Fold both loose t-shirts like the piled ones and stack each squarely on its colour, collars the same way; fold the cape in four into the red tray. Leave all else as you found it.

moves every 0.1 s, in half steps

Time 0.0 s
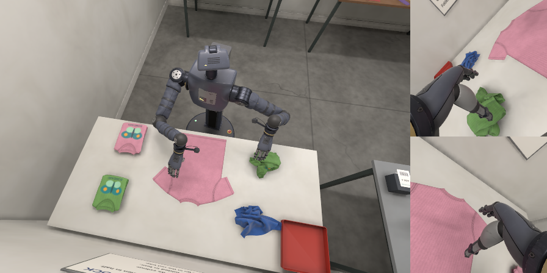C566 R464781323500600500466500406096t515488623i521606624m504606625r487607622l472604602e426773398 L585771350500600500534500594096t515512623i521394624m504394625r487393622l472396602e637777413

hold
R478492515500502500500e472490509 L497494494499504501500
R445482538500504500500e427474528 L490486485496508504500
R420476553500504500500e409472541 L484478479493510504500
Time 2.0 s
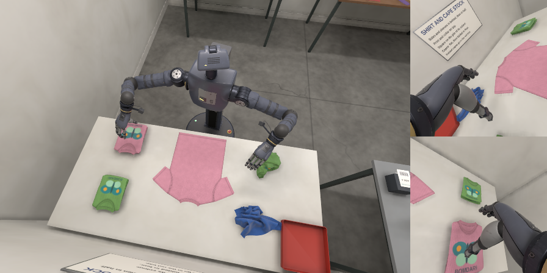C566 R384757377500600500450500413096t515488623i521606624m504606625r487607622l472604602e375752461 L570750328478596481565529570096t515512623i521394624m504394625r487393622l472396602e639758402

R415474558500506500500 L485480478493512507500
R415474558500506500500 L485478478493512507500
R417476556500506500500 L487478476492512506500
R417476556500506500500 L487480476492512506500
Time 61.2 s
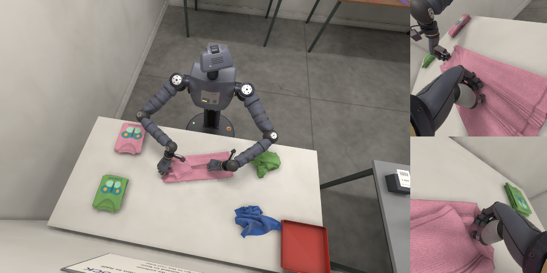C566 R438817328499600497443497418015t515532624i521562625m504562626r488563622l472564610e398772409 L520817335497600501594503466015t515468624i521439625m504438625r487437622l473436609e606767370

R495504534503520500500 L499502475500520500500e470494483
R497504533503518500500 L496502475500518500500i500499501
R497504530500518500500 L496502477500518500500
R498504528500518500500 L498502479500518500500t499502500
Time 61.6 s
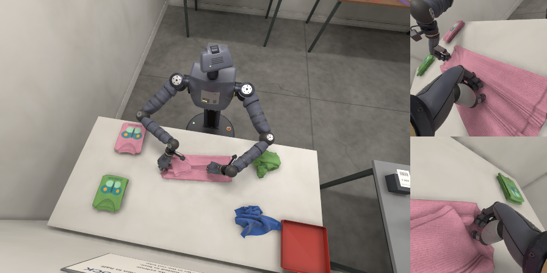C566 R438817334499600497432497427015t515532624i521562625m504562626r488563622l472564610e397773410 L519817331498600502588503453015t515468625i521438626m504438625r487437622l473436609e600766367

R501504525501516501500 L498504479500516500500
R501504523501514501500 L495502482500514500500
R502504521501512501500t499498500 L495502485500512500500
R502504518503510500500 L495502487499510501500
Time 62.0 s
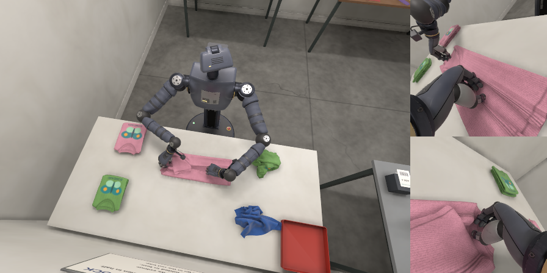C566 R438817339498600498425497434015t515532624i521562625m504562626r488563622l472564610e397774411 L518817327498600502583503445015t515468624i521438626m504438625r487437622l473436609e594766364

L498502493
hold
R501504501500500500500t499498501
Lt499502500
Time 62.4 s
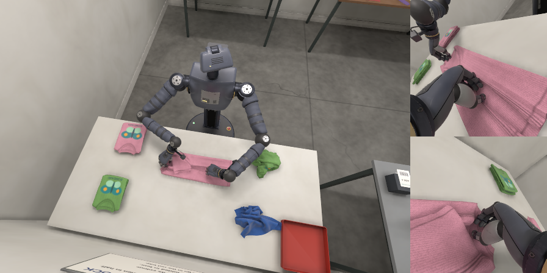C566 R438817340498600498424497435015t515532624i521562625m504562626r488563622l472564610e397775411 L518817327497600501582503444015t515468624i521438626m504438625r487437622l473436609e593766364

Rt499497501
R500504500 B496500500
B485500500
B473500500
